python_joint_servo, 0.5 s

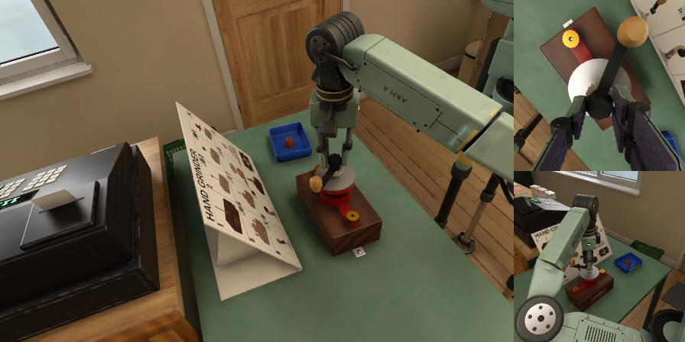R joints -40 114 62 104 58 108 -121, 608 -133 203, 0 0 -100, 72 -70 0, 28. Torso joints 556. Base. Camera 915 273 672, -23 -69 -69, -87 46 -17
arm.servo_j([-0.701, 1.992, 1.081, 1.812, 1.020, 1.893, -2.109])
arm.gripper.move(0.028)
torso.move(0.556)
base.move(0.000, 0.000, 0.000)

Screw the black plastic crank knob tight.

arm.servo_j([-0.671, 1.937, 1.047, 1.808, 1.055, 1.945, -0.921])
arm.gripper.move(0.000)
